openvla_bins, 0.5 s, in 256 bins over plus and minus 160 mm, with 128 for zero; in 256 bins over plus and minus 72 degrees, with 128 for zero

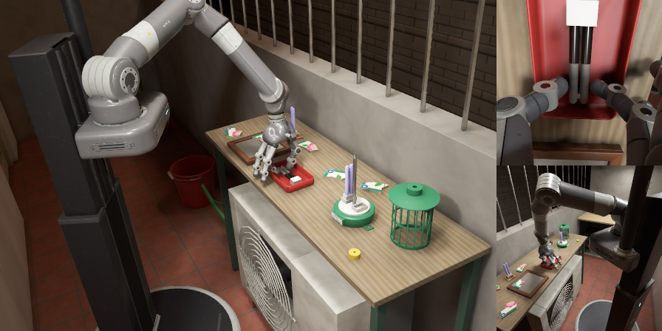R 125 4 1683, 14 90 41, -89 29 -34, 28, tips 0 -27 175, 30 95 176, 0 24 178, -30 95 176. Base. Camera 883, -10 -86 -50

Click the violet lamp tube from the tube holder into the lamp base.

126 93 115 128 124 125 72 128 123 128 128 149 115 128 133 128 128 150 115 128 128 128
